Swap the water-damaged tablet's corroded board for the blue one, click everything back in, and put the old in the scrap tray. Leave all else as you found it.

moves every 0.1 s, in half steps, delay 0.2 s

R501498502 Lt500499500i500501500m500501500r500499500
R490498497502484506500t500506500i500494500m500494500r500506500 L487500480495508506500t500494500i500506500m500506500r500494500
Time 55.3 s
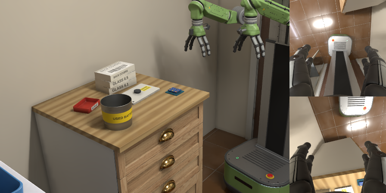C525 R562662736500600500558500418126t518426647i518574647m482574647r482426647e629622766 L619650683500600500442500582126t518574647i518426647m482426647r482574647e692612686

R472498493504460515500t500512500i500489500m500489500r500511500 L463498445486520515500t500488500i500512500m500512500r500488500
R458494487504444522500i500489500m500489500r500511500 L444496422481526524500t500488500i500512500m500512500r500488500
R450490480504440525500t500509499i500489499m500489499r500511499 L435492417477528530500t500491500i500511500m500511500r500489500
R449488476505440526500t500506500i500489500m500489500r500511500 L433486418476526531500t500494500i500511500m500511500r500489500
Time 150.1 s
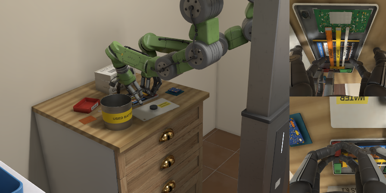C525 R496684653502600503422503437000t519503638i518510645m482510645r482485646e569624639 L472685645522596517437500578126t519590638i518410639m482460649r482541648e514626584

R499498506t500497501i500478488m500476487r500530486 L506540498
R499494506t500492504i500487494m500485493r500521492
R501492504t500487506i500497499m500495498r500511497
R498488504t500486505i500501500m500499499r500506498
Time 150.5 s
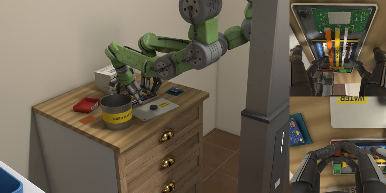C525 R496684653503600502422503437000t519499639i518510645m482511646r482486647e569624639 L471685646523596517437501578126t519590638i518410639m482458649r482539648e514626584

R498486504t500499500i500489494m500485492r500519491
R498492504t500519489i500472481m500470480r500531479
R497492502t500493503i500506503m500505503r500496503
R497486502t500494504i500507506m500503504r500497504
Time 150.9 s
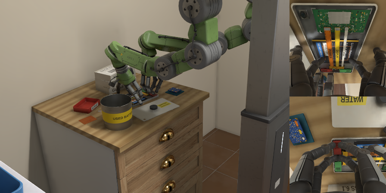C525 R496681653502600501423502437000t519492642i518503641m482506643r482495643e570623639 L471685645522596517437501578126t519590638i518410639m482458648r482539648e514626584

R497484502
Ri500501502m500499501r500501501
Rt500502500i500496500m500496500r500503500
Rt500503500m500495500r500503500
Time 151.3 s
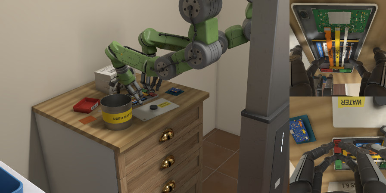C525 R496678653502600501423502437008t519485646i518510647m482509647r482492647e570622639 L471685646522596517437501578126t519590638i518410639m482458648r482539648e514626584

Ri500496500
Rt500503501
Rt500503500r500503499
Rt500504500 L497502502500500500500
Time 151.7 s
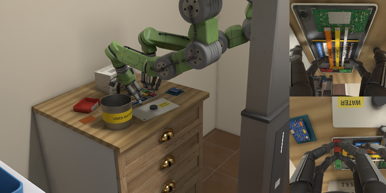C525 R496678653502600501423502437001t519489646i518505647m482507647r482493647e569622639 L471685646522596517437501578126t519590638i518410639m482458648r482539648e514626584

Rt500505500i500499500r500503499
Lm500497496r500500498
Rt500504499i500497498m500496498r500504498 Lm500491496
Rt500516491i500476486m500475486r500525486 Lm500489495
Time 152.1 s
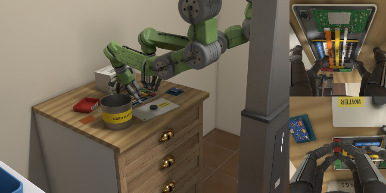C525 R495679654503600501423503437000t519492647i518506647m482507648r482493647e569622639 L470685646524596517437502578126t519590638i518410639m482464649r482542648e513626584

Rt500521488i500469480m500468480r500532480 Lm500489495
R508498494501500502500t500513493i500479488m500478488r500522488 Lm500493497r500499500
R510496493t500505497i500490495m500489495r500511495 Lm500501501r500497501
R509498496501500502500t500500499i500496498m500495498r500505498 Lm500504503
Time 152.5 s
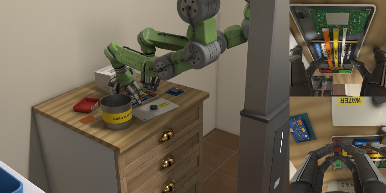C525 R495679653502600501423502437000t519494646i518504646m482505647r482495646e570622639 L471685646523596517437501578126t519590638i518410639m482455644r482542646e514626583

Rm500496498r500505498 Lm500505503r500499500
Rr500505497 Lm500504502
R502500499i500497498m500495497r500505497
hold
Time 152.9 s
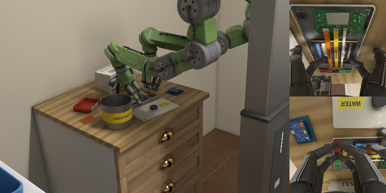C525 R496678653502600502423502437000t519492646i518504646m482506647r482494647e571623639 L471685646522596517437501578126t519590638i518410639m482458646r482541647e514626583

Lr500501500
R503500498r500505498
R506500495m500496498r500504498
R506498495
R506498498
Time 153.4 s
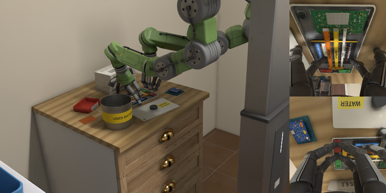C525 R497678652502600502423502437000t519492646i518505646m482506646r482494646e572623638 L471685646522596517437501578126t519590638i518410639m482459647r482541646e514626583

hold
hold
Lr500500501
R502502499t500501499i500497499m500497498r500503498 L506500498498500501500
R500504500t500498500i500503500m500502500r500497500 L511500494499498506500
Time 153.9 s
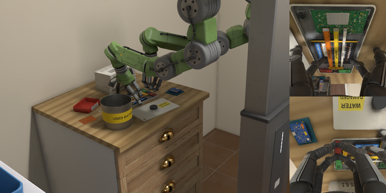C525 R497678652502600502423502437000t519492646i518505646m482506646r482494646e572623638 L471685646522596517437501578126t519590638i518410639m482459647r482541646e514626583

R501506502t500493500i500509501m500509500r500491500 L515504494498498507500
R501508502t500492501i500511501m500511501r500489501 L511510494r500498500
R501508502t500494501 L508516497m500498500r500497499
R500508503t500498500m500504500r500496500 L506524498m500496501r500495499
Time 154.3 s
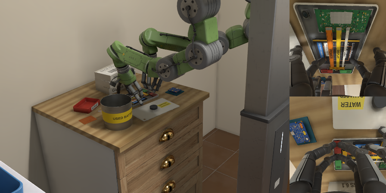C525 R497679652502600502423502437009t519486646i518511647m482512646r482487646e572623638 L472685645519597517436499577126t519590638i518410639m482461646r482543647e517627582

R498508504i500501500 L504530499m500494501r500494498
R498510504502500499500m500499500r500501500 L505536496m500494503r500493499
R499508506t500501500 L506538495498500501500r500493500
L508538494m500501505r500494502
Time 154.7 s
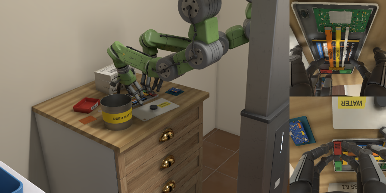C525 R497681653502600502423503437015t519484646i518516647m482516646r482483646e571623639 L472685646520596517436499577126t519590638i518410639m482458644r482540645e515627583

Rm500499500r500501500
R497500500
Ri500499500m500499500r500502500 L511540492
R496502501m500499500r500501500
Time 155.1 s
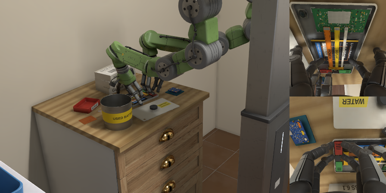C525 R497681653502600503423503437014t519485646i518515647m482516647r482484647e571624639 L471685646520596518436499577126t519590638i518410639m482457646r482539646e515627583

R494506502497498500500 Lm500502500r500502500
R494510502 Lm500503501r500503500
R497510502 Lm500504501r500504500
R497510502 Lm500505504r500504502
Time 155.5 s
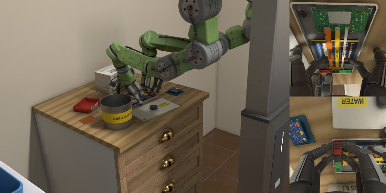C525 R496683653502600501423502436014t519485646i518515647m482515647r482485647e570624639 L472685646520596518436499577126t519590638i518410639m482458644r482541645e515627583

R497510502 Lm500507505r500504503
R497510502 Lm500511505r500502504
R497512502
R497514502
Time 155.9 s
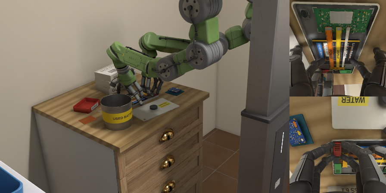C525 R496684653502600502423502436014t519485646i518515647m482514646r482485647e570624639 L472685645520596518436499577126t519590638i518410639m482461646r482543647e515627583

R497518502
R498522504t499501501
R500526503m500502501
hold
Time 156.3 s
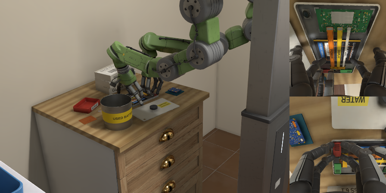C525 R496684653502600502423503436013t519485646i518515647m482513646r482485647e570624639 L472685645520596518436499577126t519590638i518410639m482462647r482544648e515627582

R497528502t500503499i500492497m500494498r500507497
Rt500509496i500483492m500484493r500517493
Rt500500501i500501500m500502500r500499500
Rm500504501r500500501
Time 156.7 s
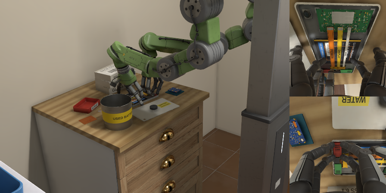C525 R496684653502600502423503436007t519488645i518511645m482511645r482485646e569624639 L472685645520596518436499577126t519590638i518410639m482462647r482544648e515627583

Rt500506498i500488495m500488495r500514495
Rt500522488i500467480m500467480r500535480
Rt500534476i500453460m500453460r500550460
Rt500537472i500450454m500450454r500553454
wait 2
R498518504
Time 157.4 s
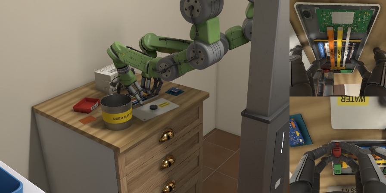C525 R496684652501600502423503436007t519488645i518511645m482511645r482485645e570624639 L472685645520596518436499577126t519590638i518410639m482462647r482544648e515627583

R498510504
R498504504
R498498504
R498494504
R498490504
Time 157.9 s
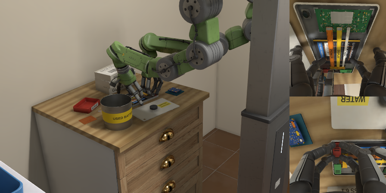C525 R496684653501600502423502436007t519488645i518511645m482511645r482485646e570624639 L472685645520596518436499577126t519590638i518410639m482461647r482542648e515627583

R498492504
R495494504
R495494504
R495494504
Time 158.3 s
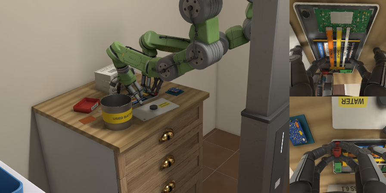C525 R496682653502600502423502436007t519488645i518511645m482511645r482485646e570624639 L472685645520596518436499577126t519590638i518410639m482461647r482542648e515627583

R497492502
R498492504
R496490505
R496492505
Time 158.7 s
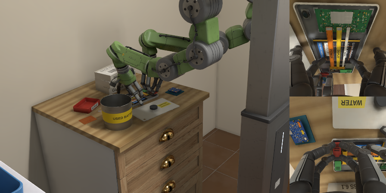C525 R496680652502600502423502436007t519488645i518511645m482511645r482485646e570623639 L472685645520596518436499577126t519590638i518410639m482461647r482542648e515627583

hold
hold
hold
hold
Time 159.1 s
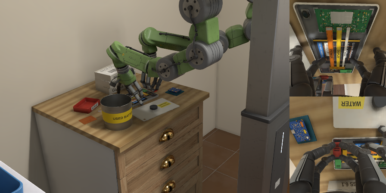C525 R496678653502600502423502436007t519488645i518511645m482511645r482485646e570622639 L472685645520596518436499577126t519590638i518410639m482461647r482542648e515627583

hold
R494504505
R490506507
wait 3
R526508488498500501500
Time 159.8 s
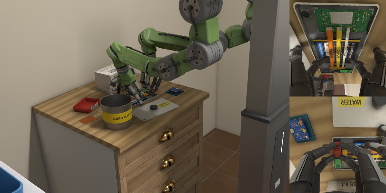C525 R496678653502600502423502436007t519488645i518511645m482511645r482485646e569622639 L472685645520596518436499577126t519590638i518410639m482461647r482542648e515627583

R555512473t500533477i500454461m500454461r500549461
R572516466497498502500t500528482i500459470m500459470r500544470
R568514467t500523487i500465478m500465478r500537478
R546520478497498500500t500518491i500471484m500471484r500531484
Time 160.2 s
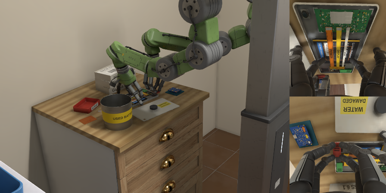C525 R503680649501600501423501436007t519488645i518511645m482511645r482485646e580625637 L472685645520596518436499577126t519590638i518410639m482461647r482542648e515627583

R521524492t500516492i500475486m500474486r500528486
R503522500t500514493i500477488m500477487r500525488
R497514502t500513494i500479489m500479488r500524489
R495510504t500512494i500480490m500480489r500522489
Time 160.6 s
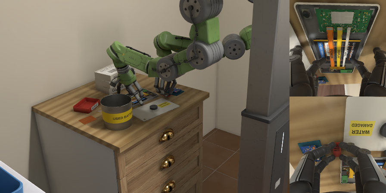C525 R512683645500600500424500435007t519488645i518511645m482511646r482485646e588627635 L472685645520596518436499577126t519590638i518410639m482462647r482543648e515627582

R495510504t500511495i500481491m500481490r500521491
hold
Ri500482491m500482491r500520491
Rt500510495
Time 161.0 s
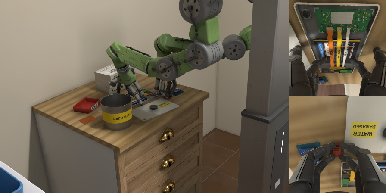C525 R512685645500600500424500435007t519488645i518510645m482510646r482485646e587627635 L472685645520596518436499577126t519590638i518410639m482462647r482543648e515627582

Ri500483492m500483491
Rr500519491
Rt500506497i500489495m500489494r500514494
Rt500499500i500500499m500500498r500504498
Rt500494501i500508501m500508500r500496500
Rt500493502i500509501m500509501r500495501
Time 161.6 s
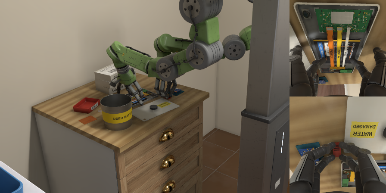C525 R512685645500600500424500435007t519488645i518511645m482511645r482485646e587627635 L472685645520596518436499577126t519590638i518410639m482462647r482543648e515627583

Rt500493502i500509502m500509502r500494502
Rt500495501i500504501m500504501r500496501
R495500504r500499500
R495496504
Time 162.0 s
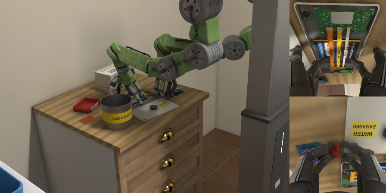C525 R512685645500600500424500435023t519481647i518519647m482520647r482481647e587628635 L472685645520596518436499577126t519590638i518410639m482462647r482543648e515627583

R495492504t500501500
R495490504
R495486504
R496484505
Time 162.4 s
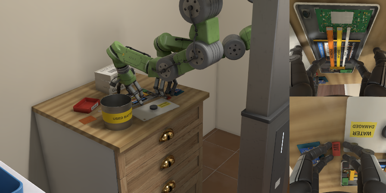C525 R512683644500600500424500435023t519480647i518519647m482520646r482481646e587627635 L472685645520596518436499577126t519590638i518410639m482462647r482543648e515627583

R496490505
hold
R495502504
hold
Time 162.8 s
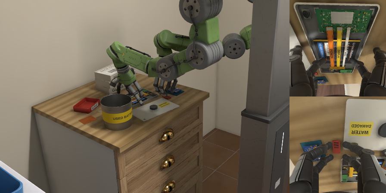C525 R512680645500600500424500435023t519481647i518519647m482520646r482481646e587626635 L472685645520596518436499577126t519590638i518410639m482462647r482543648e515627583

R489502508t500503500i500497500m500497500r500503500
R461504532t500505500i500495500m500495500r500505500
R428506557502500499500
R409506571502502499500t500512495i500483493m500483493r500517493
R404506575502502499500t500501500i500499500m500499500r500501500e402484533 Le512514493
R405506577502502499500
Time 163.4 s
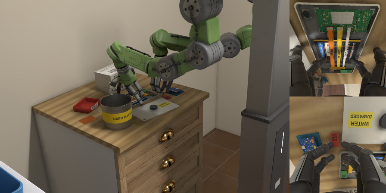C525 R503681652501600500424501435014t519485647i518515647m482515646r482485646e575624639 L472685645520596518436499577126t519590638i518410639m482462647r482543648e515627582

R413506571502502499500
R443502548
R476502521
hold
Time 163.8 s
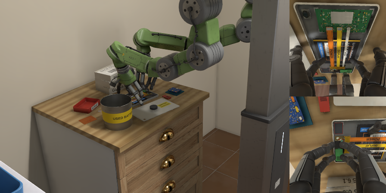C525 R485681666503600500423502436012t519486647i518514646m482514646r482486646e557618646 L472685645520596518436499577126t519590638i518410639m482461647r482542648e515627582

hold
hold
hold
R495508504502500499500
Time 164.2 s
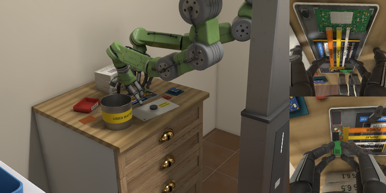C525 R485681666502600501423502436012t519486647i518514647m482515646r482486646e557618646 L472685645520596518436499577126t519590638i518410639m482461647r482542648e515627583

R496514505
R496514505
R498514504
R497512502
